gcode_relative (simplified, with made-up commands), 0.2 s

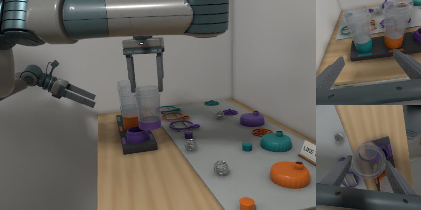R 377 -420 219, 0 -1 -100, -9 100 -1, 84. L 528 -105 132, 43 -75 -50, -87 -50 0, 128. Base. Camera -547 -785 427, 91 32 -26, 32 -95 -7

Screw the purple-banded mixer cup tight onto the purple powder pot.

T1 G91 G1 X6.2 Y27.9 Z-0.8 A0.3 B0.0 C19.6 S74.2
